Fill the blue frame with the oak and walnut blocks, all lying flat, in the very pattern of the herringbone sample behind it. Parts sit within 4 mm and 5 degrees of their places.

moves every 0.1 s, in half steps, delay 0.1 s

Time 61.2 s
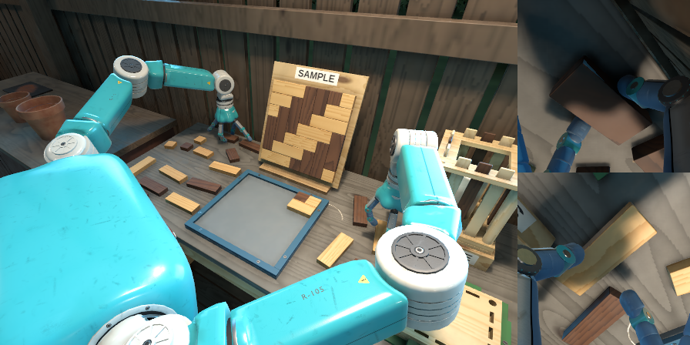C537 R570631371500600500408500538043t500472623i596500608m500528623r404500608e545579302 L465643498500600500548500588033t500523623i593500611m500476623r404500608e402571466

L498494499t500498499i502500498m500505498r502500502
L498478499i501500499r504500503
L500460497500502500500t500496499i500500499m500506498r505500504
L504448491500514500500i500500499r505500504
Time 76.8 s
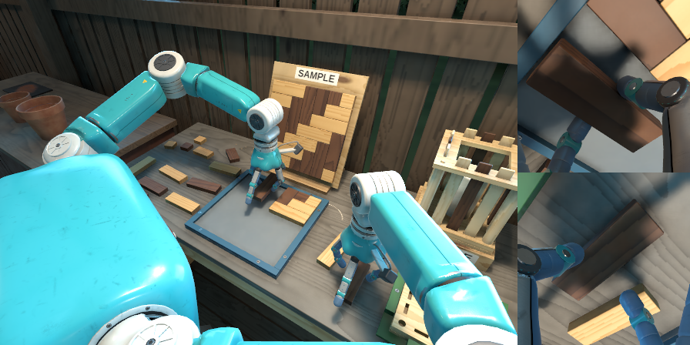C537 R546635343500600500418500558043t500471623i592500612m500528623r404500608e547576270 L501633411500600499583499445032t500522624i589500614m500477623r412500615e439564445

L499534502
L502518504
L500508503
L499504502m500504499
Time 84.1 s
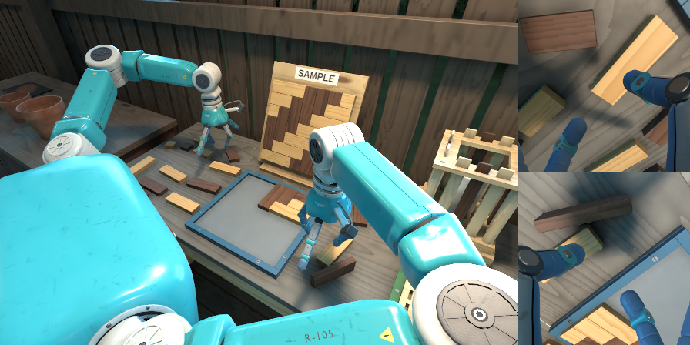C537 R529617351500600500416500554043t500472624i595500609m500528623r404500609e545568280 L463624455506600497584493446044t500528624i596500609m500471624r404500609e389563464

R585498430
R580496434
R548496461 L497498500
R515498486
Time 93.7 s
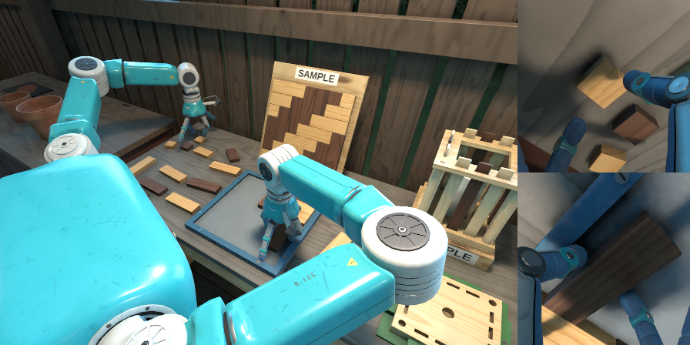C537 R508640374503600505416500554042t500473624i589500614m500528624r411500615e543577309 L437635495501600500585499448044t500528624i596500609m500471624r404500609e372570465

Ri504500496r495500496
R498496499501500498500i502500498
R498494499497500493500i502500498r498500498
R498490499492500487500
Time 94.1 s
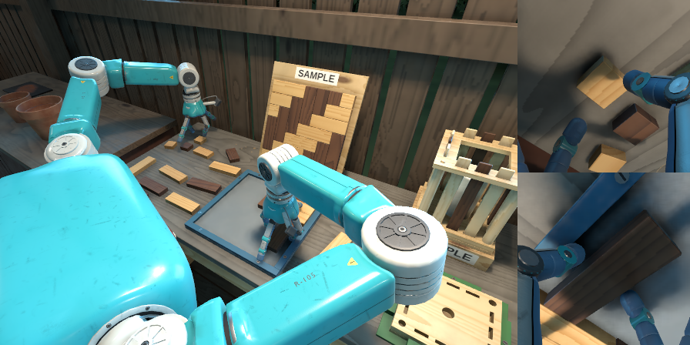C537 R508640374504600505416501554043t500472624i595500609m500528624r404500609e542577309 L437635495501600500585499448044t500528624i596500609m500471624r404500609e372570465

R500490497491500486500
R504492495493500490500r498500498 L498502499
R514494491495500494500r497500497e498486496 L501518498
R519496487 L501534498499500502500t500494500m500505500
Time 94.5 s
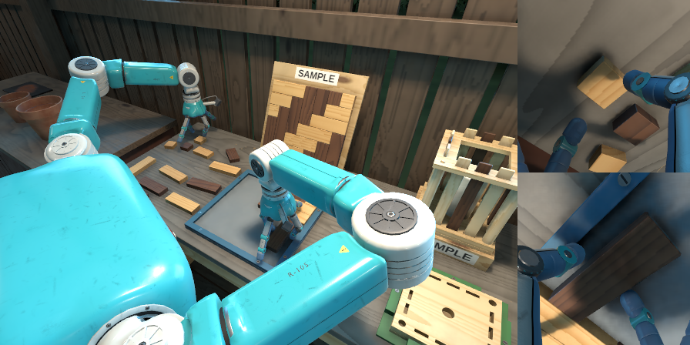C537 R509639373512599499417511554043t500472624i596500608m500528624r406500611e541575313 L437635495501600500585499448044t500528624i596500609m500471624r404500609e372570465

R517498487 L500534500m500506500
R510498493 L498522499t500494500m500506500
R505498496 L498510499t500494499m500506499
Lt500497499m500502499
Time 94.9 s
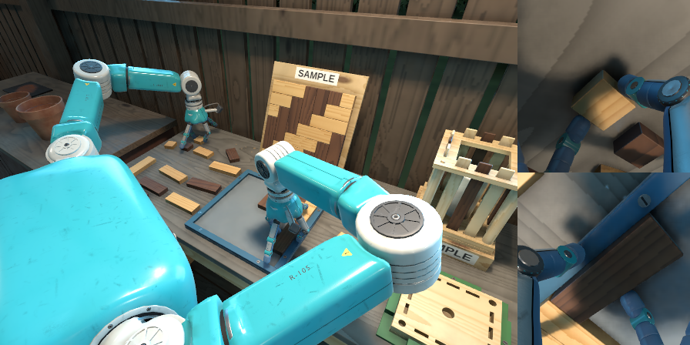C537 R513639371513599498417512554043t500472624i596500608m500529624r406500611e541573310 L438643495500600499585500448033t500523624i596500609m500476624r404500609e373573466

Lt500496498i499500501m500506498r501500501
Rm500499499 Li496500503r502500502
Lr503500503
Rm500498499 Li496500503m500505498
R497490500500500503500 L498488499i496500503r503500502
R494478501503500507500 L498470499
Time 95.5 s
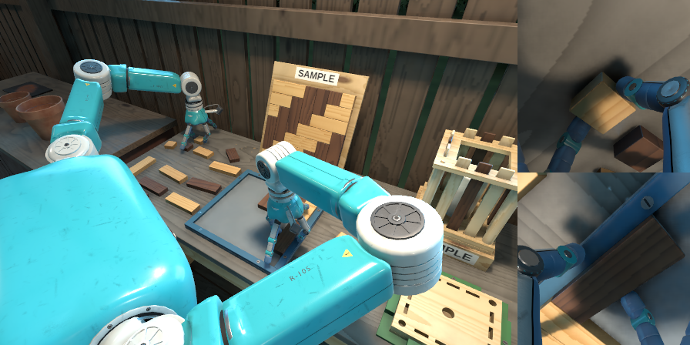C537 R513639371513599498417512554044t500472624i596500608m500529623r406500611e542573310 L438643495500600499585500448032t500522623i592500612m500476623r407500611e373573466

R505468496501500508500m500499500 L503456490
R527466487501500506500 L510452473r503500502e497478493
R552470476502500504500 L520458448
R575478465502502504500 L533468423502502501500
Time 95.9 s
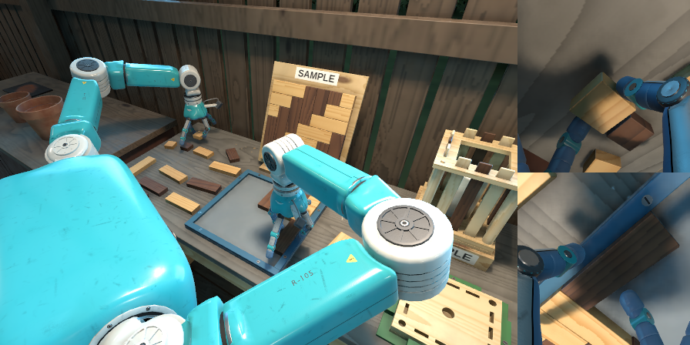C537 R516633370508600499416507554042t500472624i596500608m500528623r406500611e543572303 L439634491500600499585500448032t500522623i589500614m500476623r410500613e373569464

R588488460500502503500 L539480408
R592494461500500503500 L542488404
R592496461500500503500 L540496403
R591496459500500503500 L540498403
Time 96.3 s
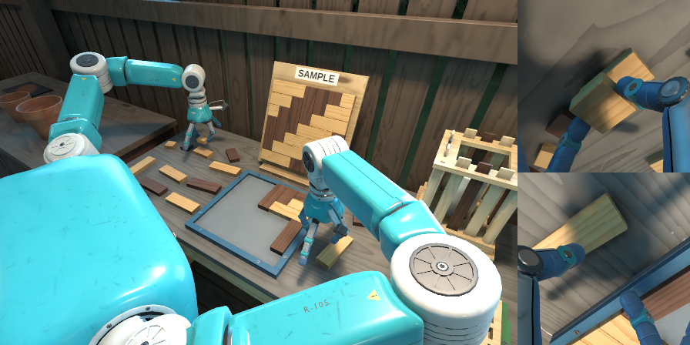C537 R533631363505600500416505555042t500472624i596500608m500528623r406500611e546573292 L447631473499600500585501447032t500522623i589500614m500476623r411500614e376567464

R592496458500500503500e504504454 L543496403e550484499
R592494458500500503500e501502461 L543496403e556482498
R590492461500502503500e501504468 L541498402e562484496
R586490463 L541498402500502500500e569486493
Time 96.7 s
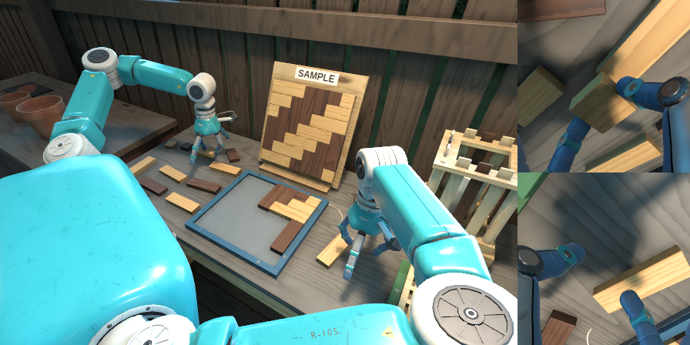C537 R554630354503600500416502555042t500472624i596500608m500528623r406500611e547575281 L457631452500600500585500447032t500522623i589500614m500476623r411500614e387564464

R573488467500500503500 L542498404e575486488
R555490475 L542498404e576484483
R533494485502500501500 L542496404
L542496404
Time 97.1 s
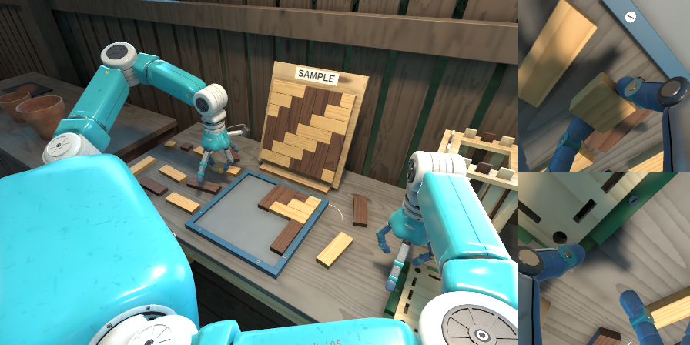C537 R571629347500600501417500555042t500472624i596500608m500528623r406500611e547576278 L467631431499600500584501446032t500522623i589500614m500476623r411500614e403561462

R501496498 L542498404
L543498403
L543498403e582486448
L542496404500502497500
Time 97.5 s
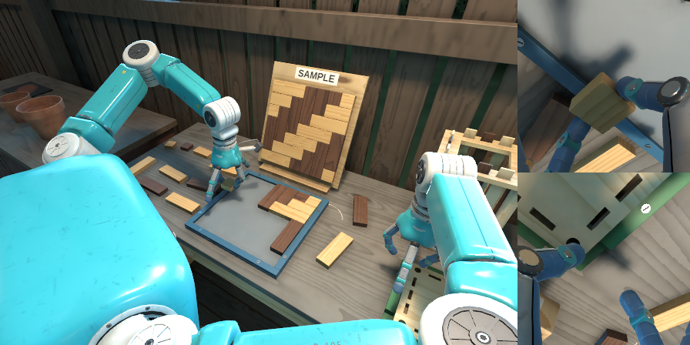C537 R572629347500600501417500555042t500472624i596500608m500528623r406500611e547576277 L477631406499600500584500446032t500522623i589500614m500476623r411500614e427558451

L540496403
L543496403
L543498403
L543498403500502500500
